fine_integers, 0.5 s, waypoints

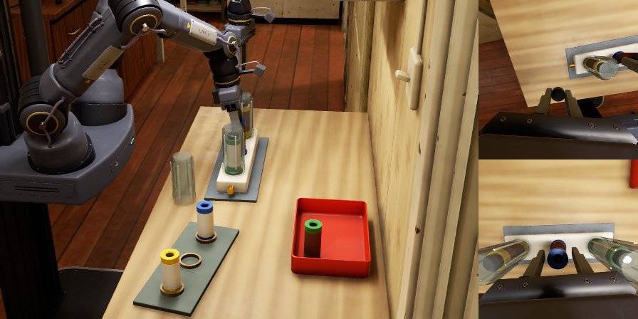R 481 22 121, 20 1 -98, 6 -100 0, 53. L 458 247 211, 0 0 -100, -26 -97 0, 26. Base. Camera 700 -1549 839, -12 88 -46, 99 13 -1
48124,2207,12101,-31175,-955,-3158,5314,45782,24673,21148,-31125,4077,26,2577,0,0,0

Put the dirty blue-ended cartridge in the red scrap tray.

48124,2207,12501,-31254,-270,-3105,0,45760,24626,21159,-31181,4093,41,0,10,-4,-1
